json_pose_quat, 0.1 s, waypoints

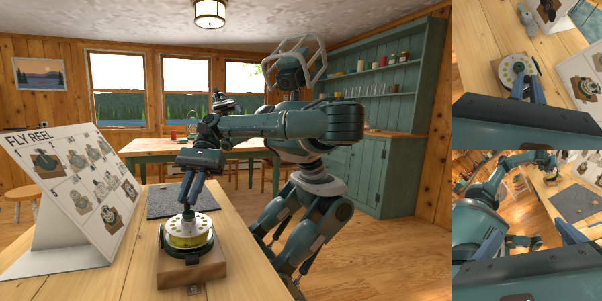R 291 -157 287, -4 90 -43, 97 -7 -23, 110. L 525 415 118, 39 60 -69, 84 -55 0, 14. Base. Camera 547 861 305, -23 -96 -18, -97 23 1
{"right": {"position": [0.291, -0.157, 0.287], "rotation": [0.431, -0.659, -0.529, -0.318], "gripper": 0.110}, "left": {"position": [0.525, 0.415, 0.118], "rotation": [0.186, -0.809, -0.438, -0.344], "gripper": 0.014}, "base": [0.000, 0.000, 0.000]}

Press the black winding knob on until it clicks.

{"right": {"position": [0.290, -0.157, 0.288]}, "left": {"position": [0.525, 0.415, 0.109], "rotation": [0.183, -0.813, -0.436, -0.341], "gripper": 0.000}}
